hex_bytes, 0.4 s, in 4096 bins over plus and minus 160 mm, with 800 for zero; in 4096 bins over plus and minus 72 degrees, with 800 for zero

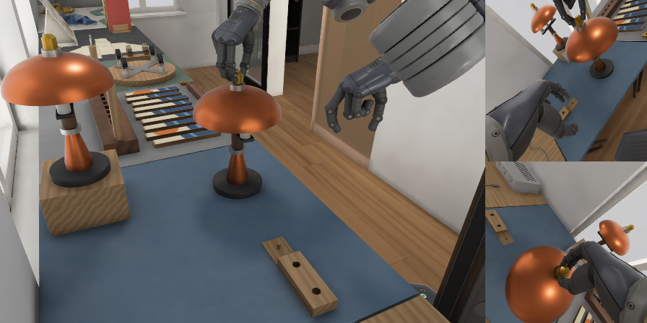R -11 270 843, 0 100 0, -66 0 -75, 17, tips 15 30 124, 23 63 126, 6 62 125, -10 42 56, -22 41 51. L 219 315 680, 0 100 0, 100 0 1, 55, tips 15 -12 124, 24 -82 126, 6 -82 126, -10 -40 66, -22 -39 59. Base. Camera 1348, 0 51 86, 100 0 0

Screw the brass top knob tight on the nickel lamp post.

8077FE801807809CE1FA58008008008008008008008008008008008008008008008008008008008008006B9800800800800800800800800800800800800800800800800800800
